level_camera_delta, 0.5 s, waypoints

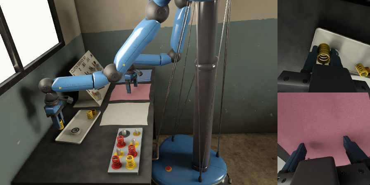R -114 715 1392, 0 100 0, 45 0 90, 94. L -480 645 921, -1 100 -1, 8 1 100, 31. Base. Camera 1545, -5 48 88, 100 9 0

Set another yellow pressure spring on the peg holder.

R500500500 L679496406500500500494 B500500500
